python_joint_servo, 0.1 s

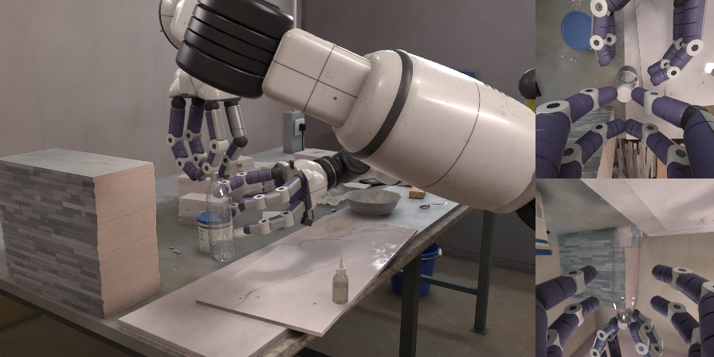R joints 81 -1 -88 77 -71 13 60, 684 478 135, 9 98 -19, -100 9 0, 90, tips 30 -58 234, 29 58 234, -29 58 234, -29 -58 234. L joints -44 124 59 91 -66 97 -135, 683 554 238, 0 0 -100, -97 -25 0, 21, tips 29 22 235, 29 -24 234, -29 -10 230, -29 11 230. Torso joints 408. Camera -329 1158 501, 77 -59 -23, -61 -80 -1
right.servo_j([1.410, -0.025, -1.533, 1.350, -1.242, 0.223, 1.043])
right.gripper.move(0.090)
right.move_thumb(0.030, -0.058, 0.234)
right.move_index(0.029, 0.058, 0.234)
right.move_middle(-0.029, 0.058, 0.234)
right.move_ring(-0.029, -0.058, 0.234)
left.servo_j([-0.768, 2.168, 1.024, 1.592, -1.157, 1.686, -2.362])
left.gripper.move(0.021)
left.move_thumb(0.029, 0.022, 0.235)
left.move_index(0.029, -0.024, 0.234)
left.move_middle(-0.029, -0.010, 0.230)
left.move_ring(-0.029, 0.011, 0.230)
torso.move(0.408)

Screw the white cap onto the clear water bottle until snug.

right.servo_j([1.414, 0.031, -1.524, 1.410, -1.233, 0.239, 1.039])
right.move_ring(-0.029, -0.058, 0.235)
left.servo_j([-0.786, 2.185, 1.014, 1.523, -1.162, 1.685, -2.412])
left.gripper.move(0.006)
left.move_thumb(0.030, 0.006, 0.229)
left.move_index(0.031, -0.002, 0.226)
left.move_middle(-0.029, -0.002, 0.227)
left.move_ring(-0.029, 0.003, 0.226)
